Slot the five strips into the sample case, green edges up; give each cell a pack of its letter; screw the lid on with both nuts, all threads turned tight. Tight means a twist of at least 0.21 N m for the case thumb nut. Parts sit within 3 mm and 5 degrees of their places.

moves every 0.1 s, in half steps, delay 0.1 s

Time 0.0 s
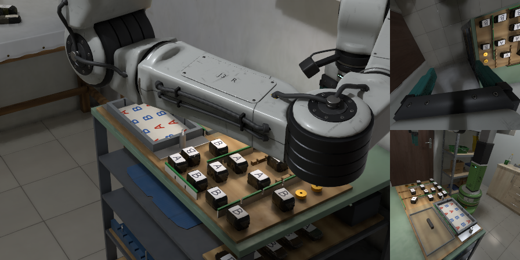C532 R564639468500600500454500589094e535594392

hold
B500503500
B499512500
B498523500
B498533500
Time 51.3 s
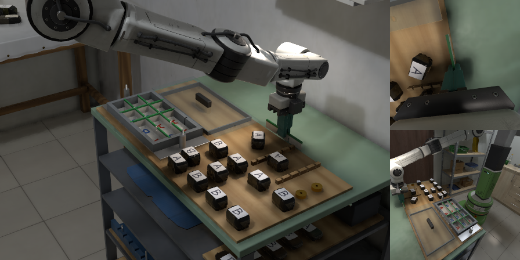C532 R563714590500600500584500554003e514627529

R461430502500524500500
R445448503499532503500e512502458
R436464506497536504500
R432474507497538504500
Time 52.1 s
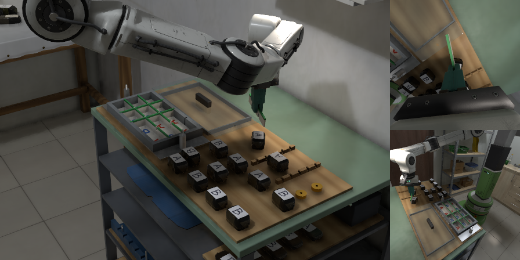C532 R541696592499600499599501513003e518627514

R429496506496538502500
R428498507496538502500
R428500507496538502500e484528504
R429500506498538501500
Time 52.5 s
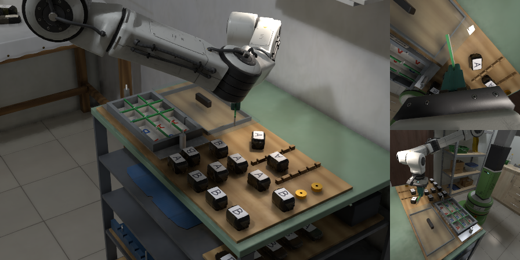C532 R526695593497600498599502486003e516631513

R428500507498538501500
R429498506498538501500
R428500507496538502500
R429500506496538502500
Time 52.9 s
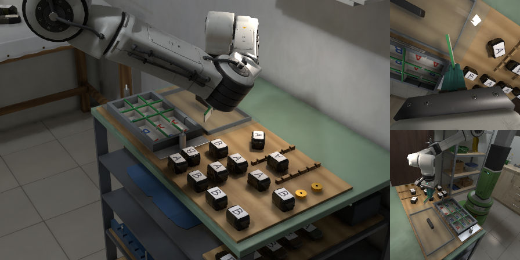C532 R511695595496600498591502459003e513637514

R429500506496538502500
R429498506496538500500
R429500506496538500500
R429504506496536500500
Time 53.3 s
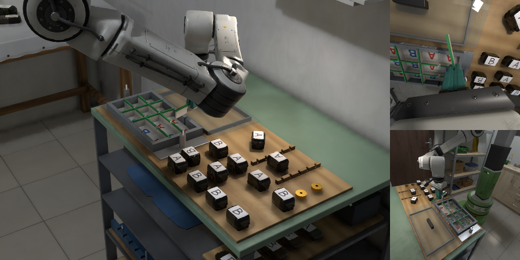C532 R496695597494600496576502435003e509642517

R425516506498534501500e482516518
R427530506498532501500e479518517
R450544503498520501500
R479548502498508501500
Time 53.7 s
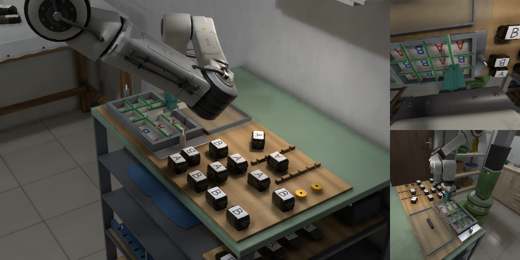C532 R481699598493600496558500418003e505646521

R494532501500502500500
R498510501
hold
hold
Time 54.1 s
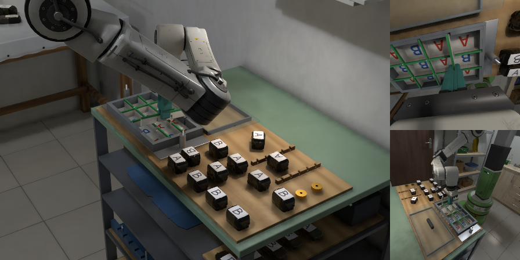C532 R478705599493600495554500416003e502649521

hold
R500502500
R499506498501500497500
R497510499503500496500
R497510499503500496500
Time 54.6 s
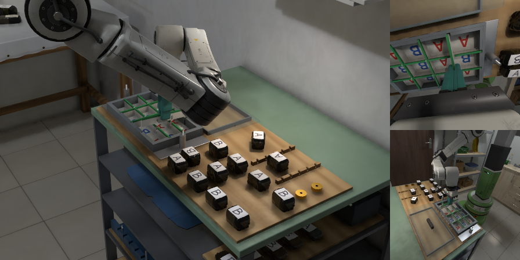C532 R478706598494600496554500416003e502649521

R500510500
R503508501
R504506503
R503506501501500497500
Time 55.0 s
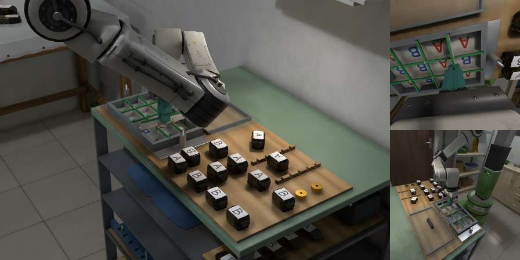C532 R478708598495600497554500416003e502650520

R500508500505500493500
R500510500507500492500
R500510500
R499508498501500497500
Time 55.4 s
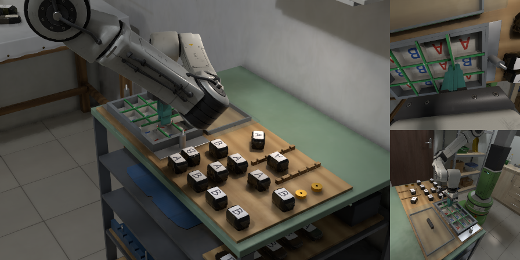C532 R478710599500600500554500416003e501650519

R499510498
R500512500
R500512500
R498510501
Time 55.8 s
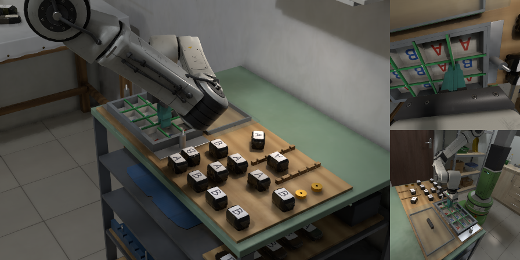C532 R478713598500600500554500416003e501651519

R498510501
R499512498
R499508498
hold
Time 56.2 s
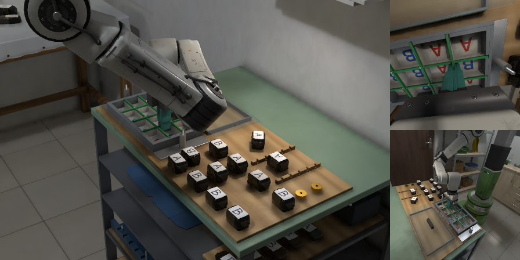C532 R478715598500600500554500416003e500652519

hold
R500500500500500500510
hold
hold
hold
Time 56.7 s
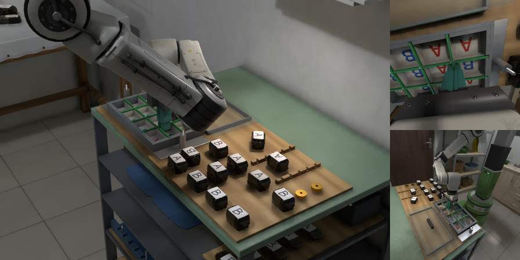C532 R478715598500600500554500416009e500652519

hold
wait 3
R500478500
R501454497500500500540
R510432479500502500540
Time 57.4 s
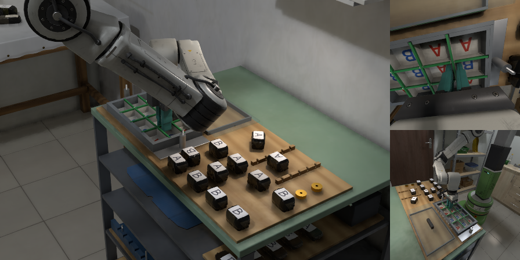C532 R478714598500600500554500416013e500651519

R523428457500502500540
R537444432500504500540e522492433
R545470417498504501540
R549490406498504501540
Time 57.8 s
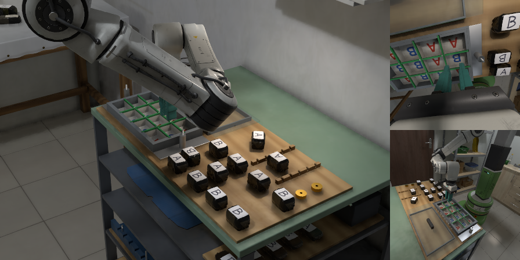C532 R482700590501600500553500415026e505648511

R551502405
R548518409500504500500
R543530420
R528538445
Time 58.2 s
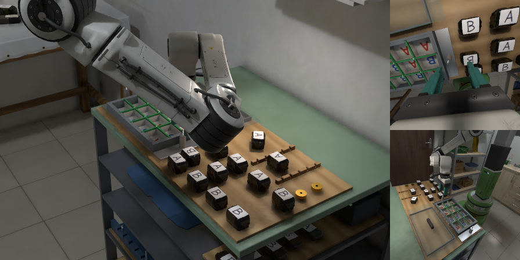C532 R492701571500600500551500414062e506647489

R515538472e485510470
R504524491
R501508497
hold
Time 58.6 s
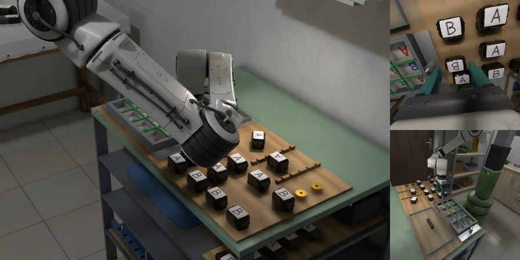C532 R496708563500600500550500414066e503649480

hold
hold
R500510500
R502522499
R500528500
